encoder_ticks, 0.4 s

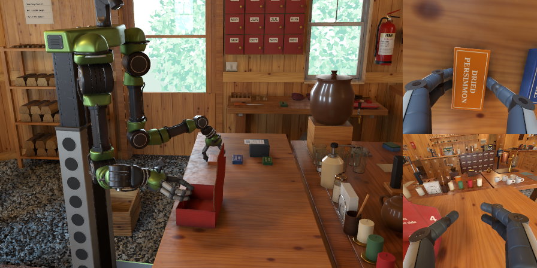R joints 55 -6 120 80 -103 34, 477 -415 1051, 95 2 -31, 2 -100 -1, 40, tips 0 -29 145, 12 28 147, -12 28 146. L joints 33 -8 111 11 -64 147, 422 445 839, -2 17 -99, 100 10 0, 53, tips 0 35 145, 12 -35 146, -12 -35 146. Torso joints 654. Base. Camera 772 -1631 1650, -19 93 -30, 98 19 -1
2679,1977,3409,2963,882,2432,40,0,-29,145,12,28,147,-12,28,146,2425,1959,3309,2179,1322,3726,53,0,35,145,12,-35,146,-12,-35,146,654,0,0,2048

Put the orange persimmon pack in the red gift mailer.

2679,1977,3409,2963,882,2432,40,0,-29,145,12,28,147,-12,28,146,2412,1978,3418,2161,1200,3764,38,0,27,143,12,-27,145,-12,-27,145,654,0,0,2048
